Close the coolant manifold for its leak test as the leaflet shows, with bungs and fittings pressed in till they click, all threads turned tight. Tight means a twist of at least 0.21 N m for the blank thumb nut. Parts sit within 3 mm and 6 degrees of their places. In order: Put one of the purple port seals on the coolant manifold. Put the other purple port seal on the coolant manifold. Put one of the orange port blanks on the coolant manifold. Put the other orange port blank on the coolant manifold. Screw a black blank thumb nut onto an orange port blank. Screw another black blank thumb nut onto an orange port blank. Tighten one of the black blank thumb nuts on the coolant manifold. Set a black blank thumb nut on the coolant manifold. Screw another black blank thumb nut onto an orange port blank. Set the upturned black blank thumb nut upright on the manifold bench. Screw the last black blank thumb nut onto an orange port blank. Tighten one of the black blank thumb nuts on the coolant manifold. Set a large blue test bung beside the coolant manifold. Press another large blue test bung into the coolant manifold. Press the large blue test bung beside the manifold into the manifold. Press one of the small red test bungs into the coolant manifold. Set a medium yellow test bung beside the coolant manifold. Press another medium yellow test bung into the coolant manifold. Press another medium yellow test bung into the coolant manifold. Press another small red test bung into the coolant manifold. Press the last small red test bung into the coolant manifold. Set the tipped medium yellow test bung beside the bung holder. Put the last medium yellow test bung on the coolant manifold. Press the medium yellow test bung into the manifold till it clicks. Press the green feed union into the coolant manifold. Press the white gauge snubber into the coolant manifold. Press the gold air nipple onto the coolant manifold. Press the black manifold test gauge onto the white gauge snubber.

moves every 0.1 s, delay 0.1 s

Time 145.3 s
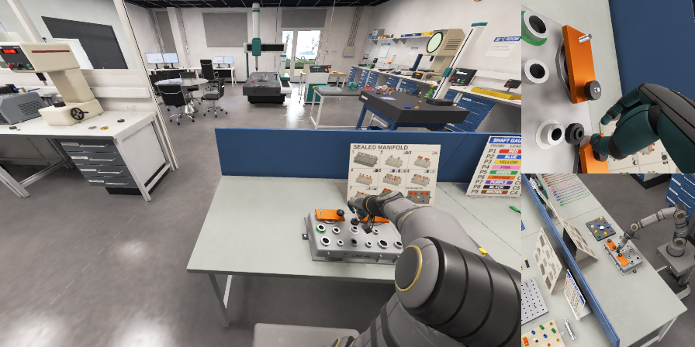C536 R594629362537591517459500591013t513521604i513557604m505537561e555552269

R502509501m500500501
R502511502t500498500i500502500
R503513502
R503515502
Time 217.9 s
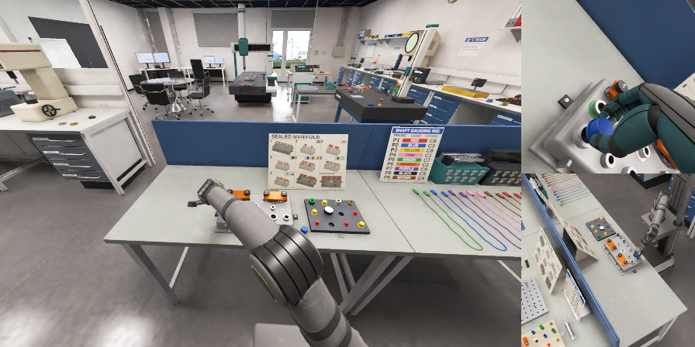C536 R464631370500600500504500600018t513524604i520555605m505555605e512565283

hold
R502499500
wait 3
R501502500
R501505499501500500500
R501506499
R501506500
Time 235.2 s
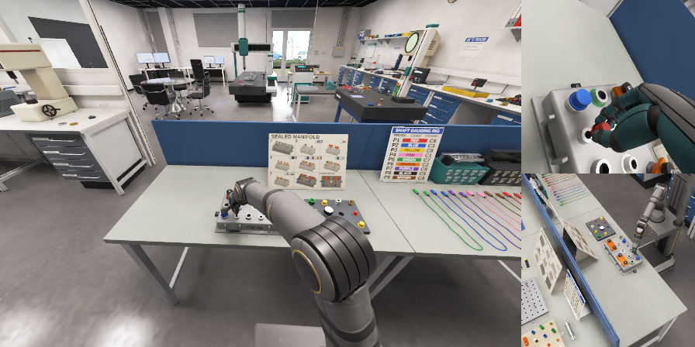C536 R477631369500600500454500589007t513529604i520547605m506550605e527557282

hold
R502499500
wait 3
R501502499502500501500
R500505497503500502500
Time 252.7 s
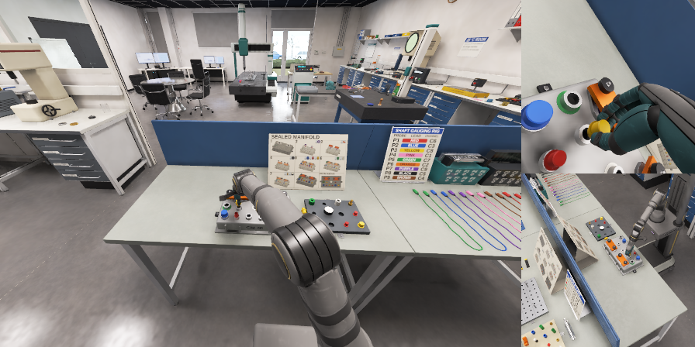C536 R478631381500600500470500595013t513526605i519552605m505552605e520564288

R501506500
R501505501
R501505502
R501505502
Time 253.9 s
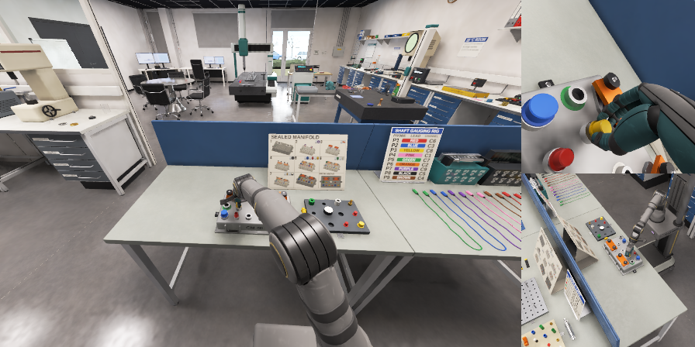C536 R478636382499600501470499595012t512527604i520552605m506552605e519565290

R500507499
R501503500
R501502501
hold
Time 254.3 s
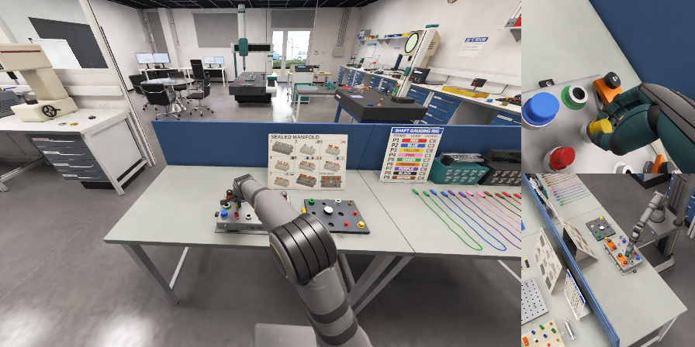C536 R478636382499600501470499595012t512527604i520552605m506552605e519564289

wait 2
R500500500
R500498500
R500501500
R500506499
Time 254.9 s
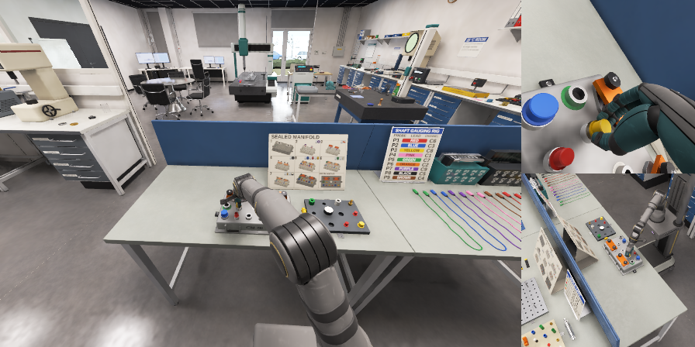C536 R478636382500600500470500595012t512527604i520552605m506552605e519564289

R500511498t501510497i499496499m499494498
R500514498t501512497i499495499m499493498
R500514498t502514496
R500513498t502515495i499494498m500492497
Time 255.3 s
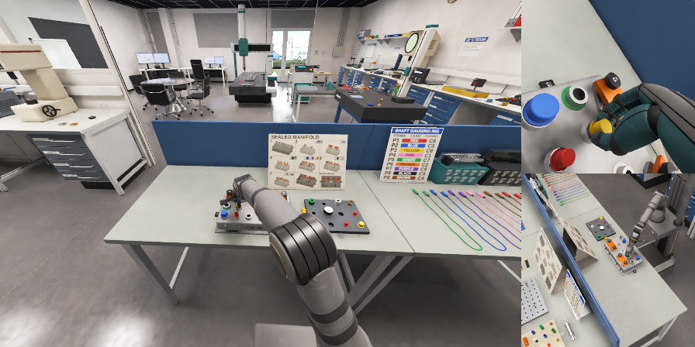C536 R478636382499600501470499595012t512527604i520552605m505552604e519565290

R501505500m500492498
R502500501i499494498
R502499501
hold
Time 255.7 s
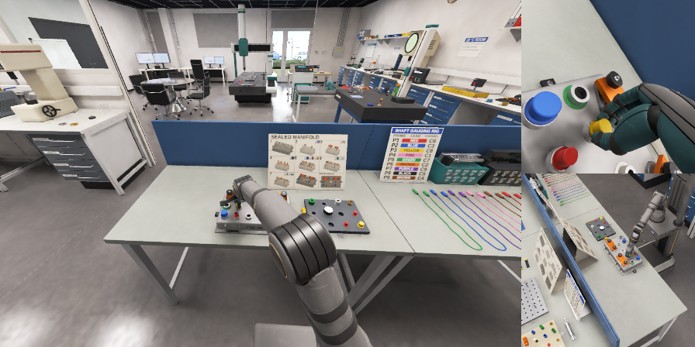C536 R478637382500600501470499595012t513527604i520552605m506552605e519565289

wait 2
R501500501t500508498i499497499m500496499
Rt499500500i500499500m500499500
Rt500499500i500501500m500501500
R501498501t500499500i500502500m500502500
R502491500t500499500i500503500m500503500
R506483500t500498500i500503500m500503500
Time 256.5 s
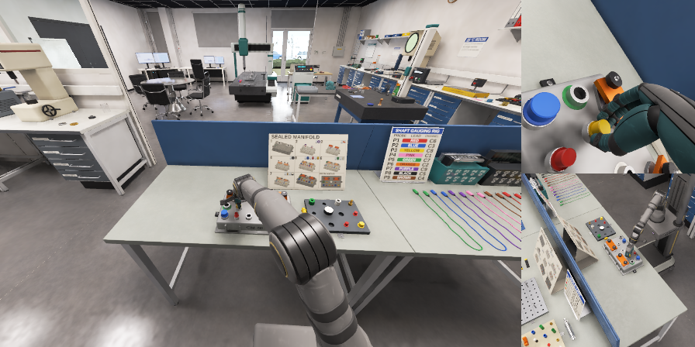C536 R478636382500600500470500595016t513524605i520554605m506553605e519565289

R521476498t500491499i500508500m500509500
R540474496t500491500
R560478493i500506500m500506500
R574483492t500497500
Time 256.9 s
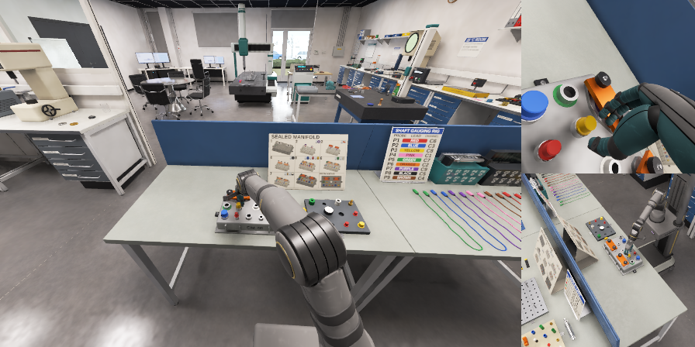C536 R483630381500600500470500595030t513518604i520561605m506561605e523562287

R581488491
R584490491
R585493490
R585497490
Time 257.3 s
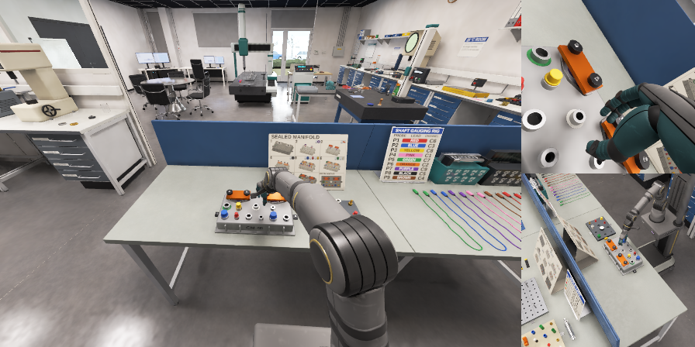C536 R511625378500600500470500595035t513515604i520563605m506563605e537555280

R585501490
R584505491
R584509491
R584512491e515503505
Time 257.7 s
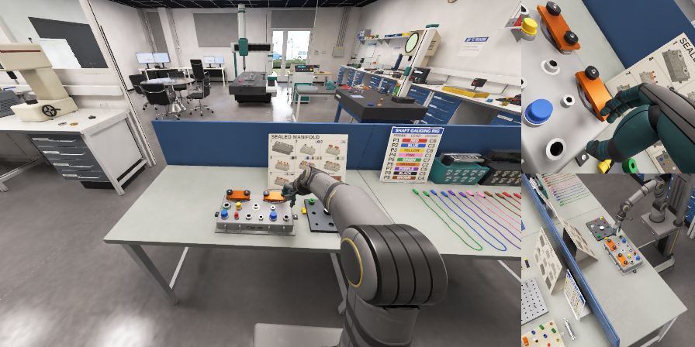C536 R534625376499600500470500595035t513515604i520563605m506563605e542553277

R584515491
R583517491
R583519491
R583520491
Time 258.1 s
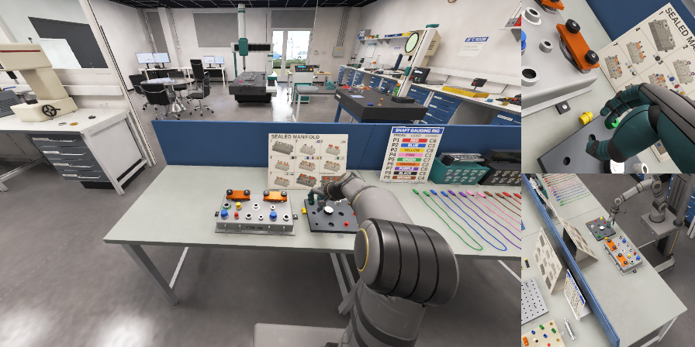C536 R561629373499600500470500595035t513515604i520563605m506563605e548554280

R582522491
R581523491
R576524491
R570522492
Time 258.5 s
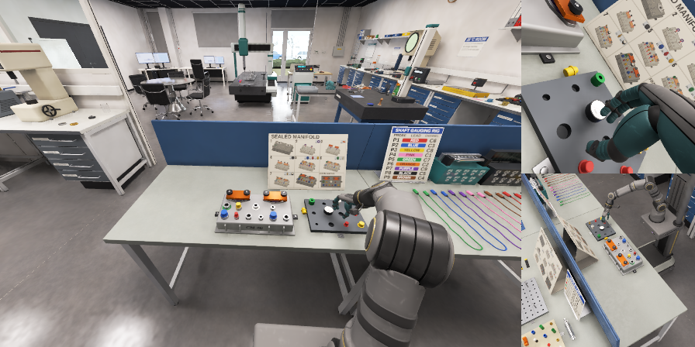C536 R590637370499600500470500595035t513515604i520563605m506563605e560561289

R556518493
R542514495
R524508497
R512504499
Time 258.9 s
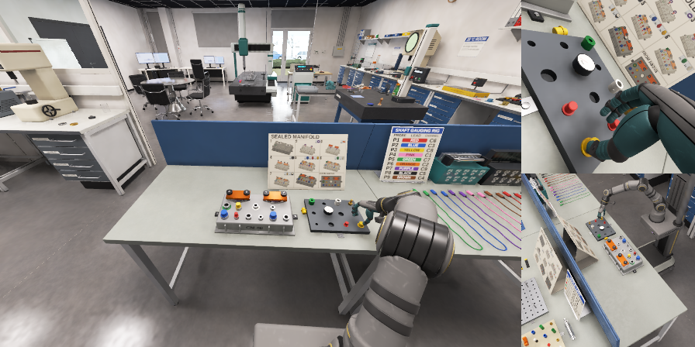C536 R608643367499600500470500595035t513515604i520563605m506563605e568567293

hold
hold
hold
hold
hold
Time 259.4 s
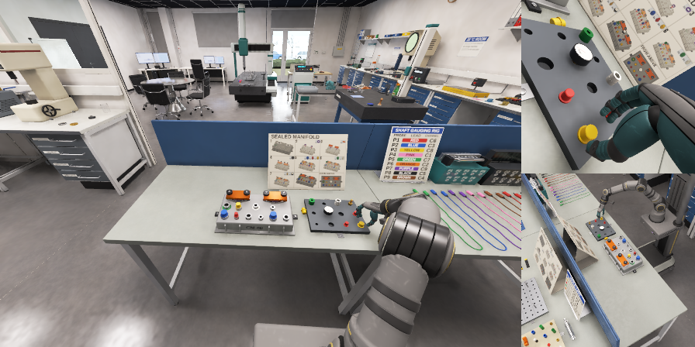C536 R610644367500600500470500595035t513515604i520563605m506563605e568568293

hold
R499500500
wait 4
R500506500t500505500i500496500m500495500
R500513500
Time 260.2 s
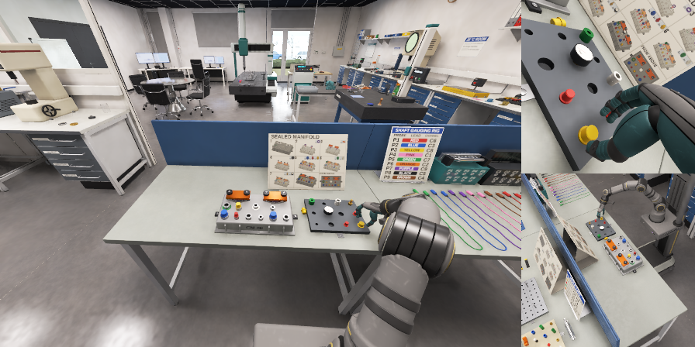C536 R609644367500600500470500595035t513515604i520563605m506563605e568568293

R500518500t500505500i500496500m500495500
R500517501t500504500i500496500m500495500
R499512501t500504500i500496500m500495500
R499507501i500496500m500495500
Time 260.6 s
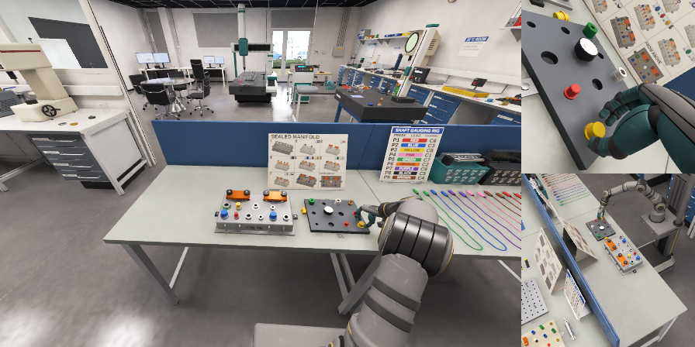C536 R609648367500600500470500595024t513521604i520559605m506557605e569569294

Rt500504500i500496500m500495500
Rt500504500i500496500m500495500
Rt500499500i500496500m499500500
Ri500496500
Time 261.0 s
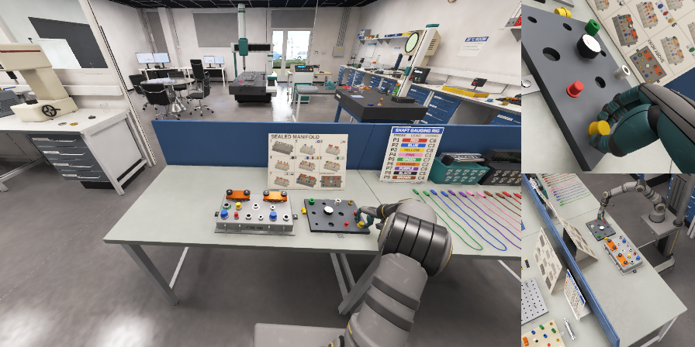C536 R609650367500600500470500595016t513524605i520554605m506552606e570569294

Ri500496500
Ri500495500
R500500500500499500500t500504499i499499499m500498499
Rt501509499i499499499m500496499
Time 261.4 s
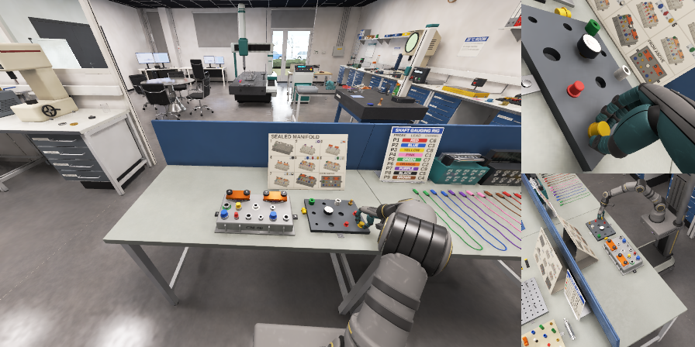C536 R609650367500600500470500595016t513522604i521550606m505553605e570569294

Rt501508498i499499499
R501499500t501507498i499497499m500497499
R501497500t500508498i499495499m500496498
R501495500t500509498i499495498m500495498
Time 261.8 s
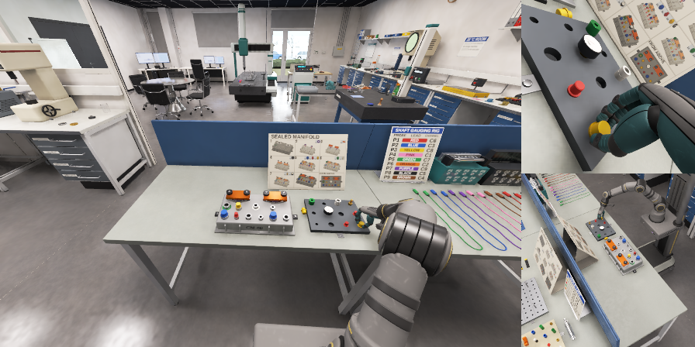C536 R609650367500600500469500595014t513524604i520551605m505551605e570569294

R500491500
R500489500m500496498
R498484500
R496480500
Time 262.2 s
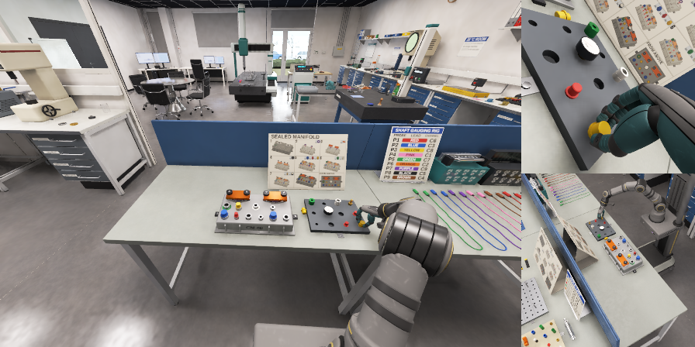C536 R609648367500600500469500595013t513524604i520550605m505551605e569569294

R484476501
R465474501
R445473501
R430471501500500500500t501510497
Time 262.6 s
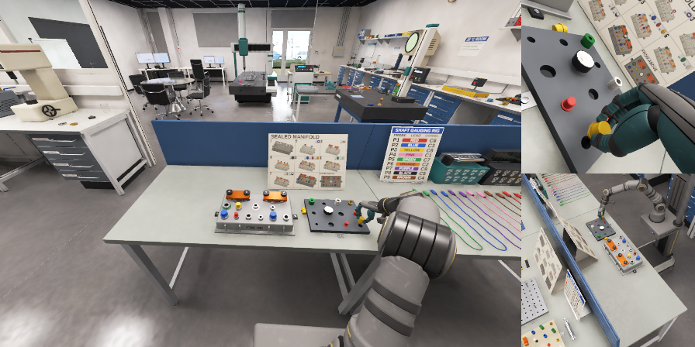C536 R603640367500600500469500595013t512524604i520550605m505551605e563563289

R423471501t501511497i499495499m500495498
R420470501t501513496i499494498m500494497
R419472501t501513496
R418475501
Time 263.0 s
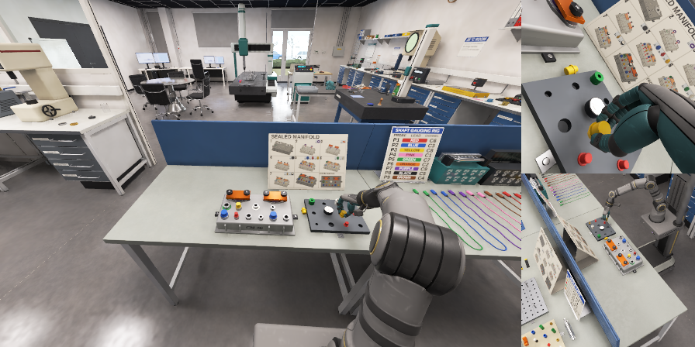C536 R582632368500600500470500595013t513525604i520550605m505551605e554556282

R417479501
R416483502
R416487502
R415491502
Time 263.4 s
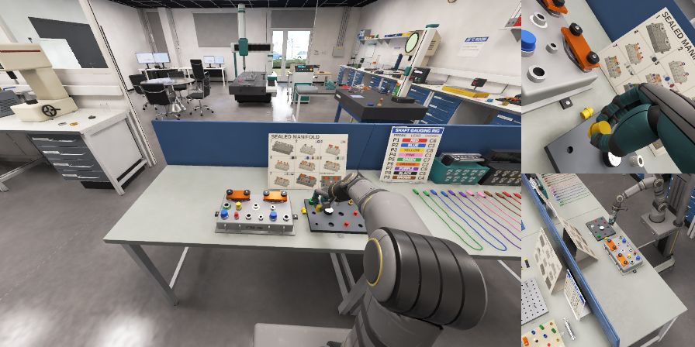C536 R552624368500600500470500595012t513525604i520550605m505551604e545552272

R415496501
R415501501
R415505501
R414508502
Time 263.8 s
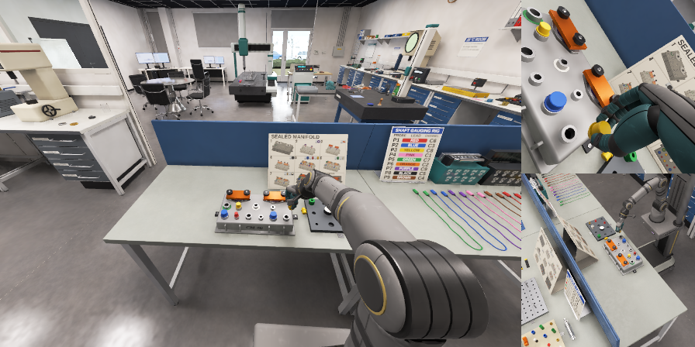C536 R525623369500600500469500595012t513525604i520550605m505551604e541551271

R417510502
R421510501
R435512501
R455516500
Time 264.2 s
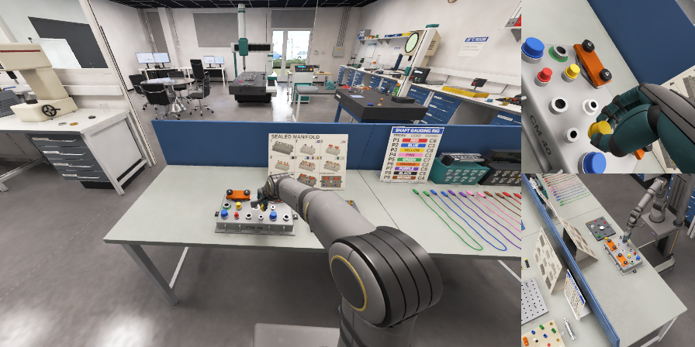C536 R502626369501600500469500595012t513525604i520550605m505551604e536553275

R475516500
Rt501512497i499495499m500494498
R497505500t501509498i500496499m500496499
hold
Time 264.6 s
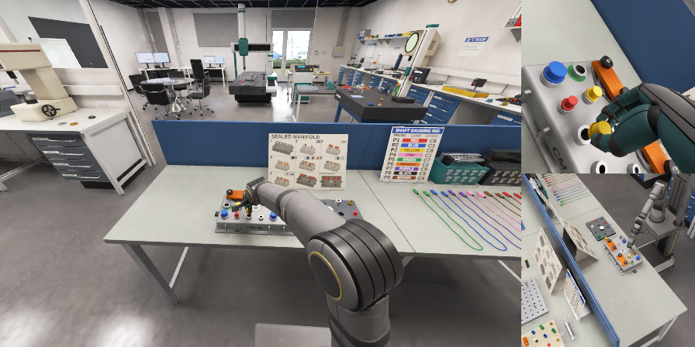C536 R490631369500600500469500595013t513525604i520550605m505551604e532555279

hold
hold
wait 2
R502500501
hold
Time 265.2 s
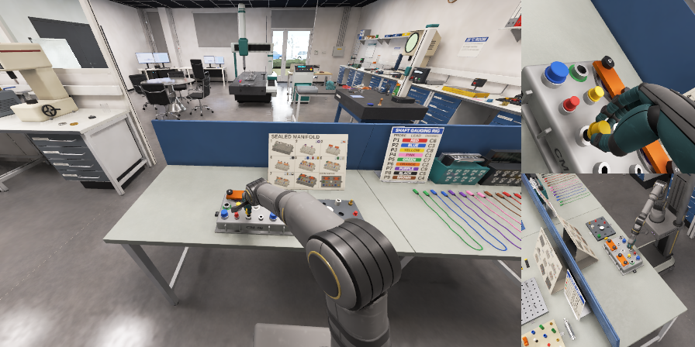C536 R490631369500600500469500595013t513525604i521550605m505551605e531555279

hold
R502499500
hold
R501499500
hold
R500501500
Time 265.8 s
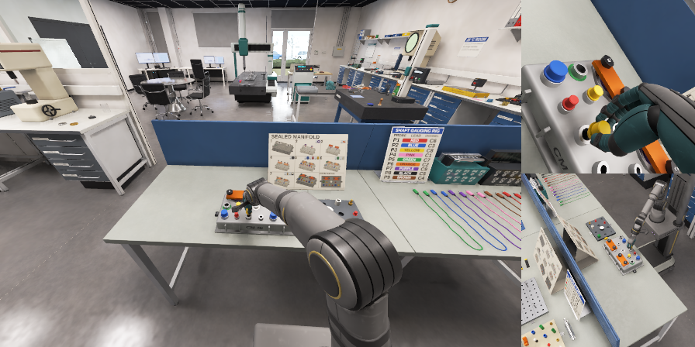C536 R490631369500600500470500595013t513525604i521550605m505551605e532555279

R500503499
R500505499
R500505500
R501506501i499496499m499494498
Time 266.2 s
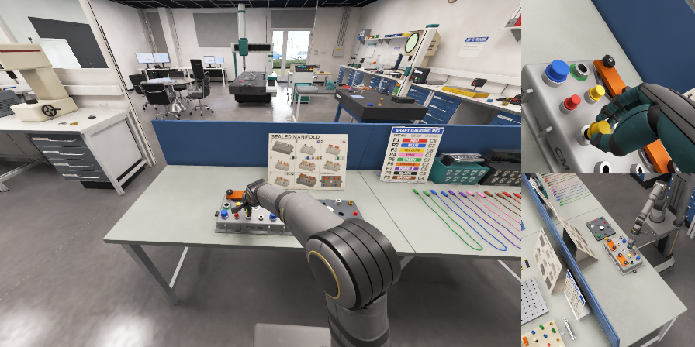C536 R490632369500600500469500595013t513525604i521550605m505551605e531555279

R501506502
R502506502
R501507501
R501508500
